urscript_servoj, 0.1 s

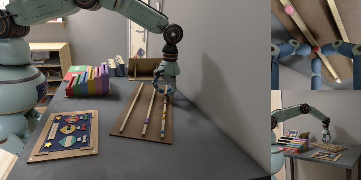R joints 19 59 50 3 63 -118, 618 -216 29, -1 0 -100, -14 99 0, 20, tips 0 -18 133, 16 9 133, -16 10 133. Torso joints 257. Base. Camera 349 -848 336, 18 90 -40, 98 -19 2
servoj([0.3245, 1.0360, 0.8730, 0.0557, 1.0934, -2.0535])
rq_move(219)
set_thumb([0.000, -0.018, 0.133])
set_index([0.016, 0.009, 0.133])
set_middle([-0.016, 0.010, 0.133])
set_torso([0.257])
set_base([0.000, 0.000, 0.0000])

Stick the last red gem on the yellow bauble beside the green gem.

servoj([0.3240, 1.0464, 0.8730, 0.0560, 1.0817, -2.0537])
rq_move(218)
set_middle([-0.015, 0.009, 0.132])
